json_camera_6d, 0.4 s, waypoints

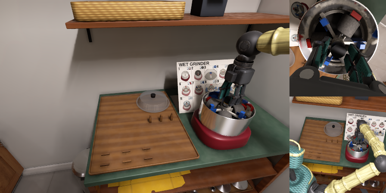R 375 6 634, 0 83 56, 34 53 -78, 48. Base. Head 8 34. Camera 566, 0 -83 -56
{"arm": {"position": [0.375, 0.006, 0.634], "rotation": [0.941, -0.192, 0.277, 0.337, 0.527, -0.780], "gripper": 0.048}, "base": [0.000, 0.000, 0.000], "head": [0.138, 0.597]}

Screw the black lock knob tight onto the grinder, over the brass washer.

{"arm": {"position": [0.375, 0.007, 0.635], "rotation": [0.343, -0.530, 0.775, 0.939, 0.190, -0.286], "gripper": 0.048}, "base": [0.000, 0.000, -0.001], "head": [0.136, 0.597]}
